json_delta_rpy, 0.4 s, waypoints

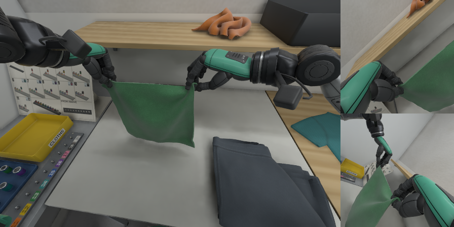R 447 -1 1089, 23 53 -82, 33 75 57, 0, tips 16 44 123, 23 54 126, 5 53 125, -12 48 122, -28 50 109. L 446 230 1089, 24 -3 -97, -96 12 -24, 0, tips 16 -41 125, 22 -55 127, 2 -50 125, -12 -47 122, -28 -49 109. Base. Head 8 38. Camera 141 12 1295, 70 11 -71, 14 -99 -2

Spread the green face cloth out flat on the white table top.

{"right": {"position": {"x": -12.3, "y": 0.7, "z": -25.7}, "thumb": {"thumb_x": 3.6, "thumb_y": 32.5, "thumb_z": -19.0}, "index": {"index_x": -3.9, "index_y": -22.5, "index_z": -11.0}, "middle": {"middle_x": 0.1, "middle_y": -10.1, "middle_z": -5.3}, "ring": {"ring_x": 0.0, "ring_y": 0.6, "ring_z": 0.0}}, "left": {"position": {"x": -9.9, "y": -2.0, "z": -25.3}, "rotation": {"roll": 0.5, "pitch": 0.1, "yaw": -0.5}, "thumb": {"thumb_x": 4.4, "thumb_y": -41.3, "thumb_z": -23.7}, "index": {"index_x": -3.3, "index_y": 26.8, "index_z": -12.5}, "middle": {"middle_x": 2.5, "middle_y": 10.2, "middle_z": -5.5}, "ring": {"ring_x": 0.0, "ring_y": -0.2, "ring_z": 0.1}, "little": {"little_x": 0.1, "little_y": 0.0, "little_z": 0.0}}}
